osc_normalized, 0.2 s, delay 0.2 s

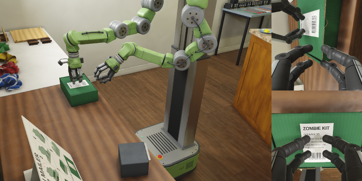R 650 -102 105, 1 0 -100, 0 -100 0, 24, tips 19 -20 146, 18 20 146, -18 20 146, -18 -20 146. L 532 -32 121, 76 -10 -64, -64 0 -77, 16, tips 18 16 147, 18 -16 147, -18 -16 147, -18 16 147. Base. Camera 996 1210 800, -43 -75 -50, -87 49 3

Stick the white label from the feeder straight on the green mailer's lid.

[-0.074, -0.003, -0.038, 0.000, 0.000, 0.000, 0.59, 0.000, 0.000, 0.000, 0.000, 0.000, 0.000, 0.000, 0.000, 0.000, 0.000, 0.000, 0.000, 0.001, 0.224, 0.064, 0.000, 0.000, 0.000, 0.75, 0.000, 0.000, 0.000, 0.000, 0.000, 0.000, 0.000, 0.000, 0.000, 0.000, 0.000, 0.000, 0.000, 0.000, 0.000]
